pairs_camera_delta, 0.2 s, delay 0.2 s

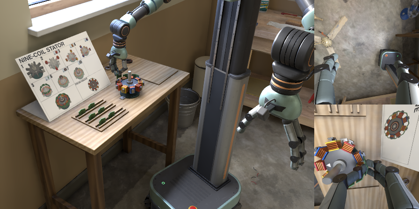R -195 -161 1584, -10 81 58, -84 -38 38, 0, tips 0 -6 145, 12 5 146, -12 6 146. L 255 90 722, -3 84 55, -65 -44 63, 126, tips 0 75 145, 12 -74 147, -12 -74 147. Base. Camera 835, 4 -84 -54

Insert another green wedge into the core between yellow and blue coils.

R: position x=+1 y=+7 z=+5 rotation rx=-0.1 ry=+1.6 rz=+1.0 thumb thumb_x=+0 thumb_y=+12 thumb_z=-6 index index_x=+0 index_y=-10 index_z=-4 middle middle_x=+0 middle_y=-9 middle_z=-4 | L: position x=+0 y=+0 z=+0 rotation rx=-0.1 ry=+0.0 rz=+0.0 | base forward=+0 left=+0 turn_left=+0.0
